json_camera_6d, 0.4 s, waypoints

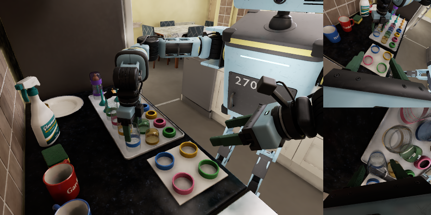R -108 87 688, 0 86 51, 21 -50 84, 72. L 148 58 443, -63 24 74, 63 -40 66, 74. Base. Camera 516, 1 -86 -52
{"right": {"position": [-0.108, 0.087, 0.688], "rotation": [-0.977, -0.110, 0.183, 0.214, -0.501, 0.838], "gripper": 0.072}, "left": {"position": [0.148, 0.058, 0.443], "rotation": [-0.458, -0.884, -0.097, 0.632, -0.400, 0.664], "gripper": 0.074}, "base": [0.000, 0.000, 0.000]}

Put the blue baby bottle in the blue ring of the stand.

{"right": {"position": [-0.108, 0.087, 0.688], "rotation": [-0.977, -0.111, 0.183, 0.214, -0.502, 0.838], "gripper": 0.050}, "left": {"position": [0.147, 0.058, 0.443], "rotation": [-0.454, -0.885, -0.104, 0.633, -0.402, 0.662], "gripper": 0.074}, "base": [0.000, 0.000, 0.000]}
